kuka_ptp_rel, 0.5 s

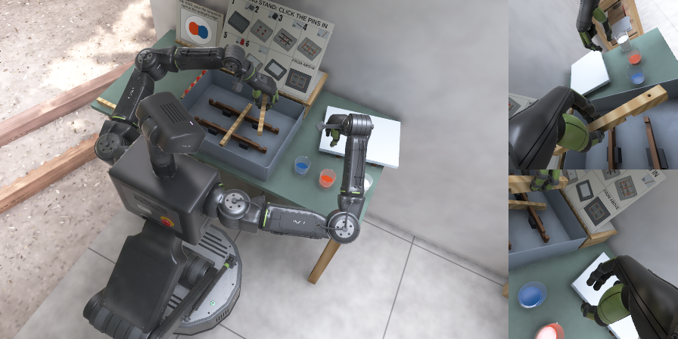R joints 92 75 -56 97 99 -88 -5, 449 -378 981, 0 0 -100, 87 50 0, 29, tips 15 25 124, 23 69 125, 6 68 125, -10 40 66, -21 39 59. L joints 109 12 -81 84 101 -65 10, 456 -114 994, 2 -4 -100, -40 91 -5, 11, tips 15 -31 125, 23 -56 126, 6 -58 126, -10 -43 56, -22 -42 51. Torso joints 238. Base. Camera -415 -462 2002, 51 21 -84, 46 -89 6

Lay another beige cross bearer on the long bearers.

R: PTP_REL {A1 0.00, A2 0.01, A3 0.00, A4 0.09, A5 -0.01, A6 0.01, A7 0.07}
R: GRIP(28.4)
L: PTP_REL {A1 -11.03, A2 -3.67, A3 0.54, A4 -3.54, A5 2.91, A6 2.13, A7 -21.95}
L: GRIP(0.0)
